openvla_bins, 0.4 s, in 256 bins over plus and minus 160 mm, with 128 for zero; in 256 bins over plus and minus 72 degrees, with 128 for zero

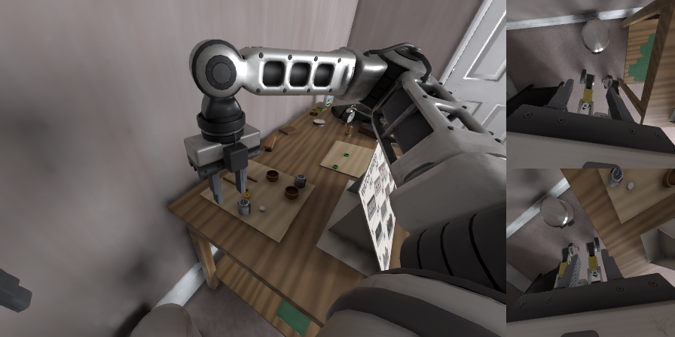R -45 44 347, 0 81 59, 81 -35 47, 39. L -312 170 199, 0 81 59, 81 -35 48, 61. Base. Head -36 36. Camera 1321, 0 -81 -59

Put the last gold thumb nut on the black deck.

128 128 128 128 128 128 90 128 128 128 128 128 128 142 138 128 130 128 128
